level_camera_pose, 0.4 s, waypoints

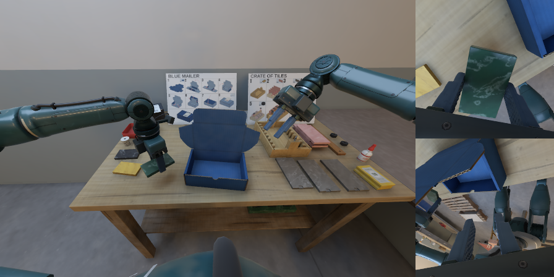R 200 236 353, -59 74 -32, 81 50 -31, 30. L -173 355 330, 0 100 -1, 67 -1 -75, 57. Base. Head 6 37. Camera 453, 0 60 80, 100 0 0
R550559338441574468581550469030 L457589333500600499567499425057 B500500500 E500500

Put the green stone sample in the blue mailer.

R550559338441574468580550469030 L488589338501600499592499461048
